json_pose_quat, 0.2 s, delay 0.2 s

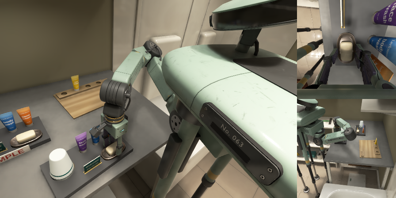R 288 266 891, 0 0 -100, 93 37 0, 48. Base. Camera -92 371 1408, 70 -41 -58, -40 -90 14
{"arm": {"position": [0.288, 0.266, 0.891], "rotation": [0.000, 0.559, 0.829, 0.000], "gripper": 0.048}, "base": [0.000, 0.000, 0.000]}

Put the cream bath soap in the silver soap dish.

{"arm": {"position": [0.263, 0.278, 0.927], "gripper": 0.069}}
